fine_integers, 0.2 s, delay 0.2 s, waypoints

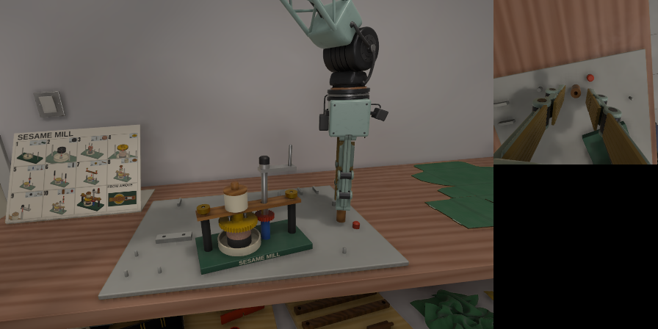R 467 -830 81, 0 0 -100, -94 33 0, 45. Base. Camera -128 -547 372, 95 -7 -30, -10 -99 -6
46683,-83031,8093,-18135,25638,44,4495,0,0,0

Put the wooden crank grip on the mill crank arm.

46676,-83018,5429,-18262,25547,-44,4491,-7,-52,-2
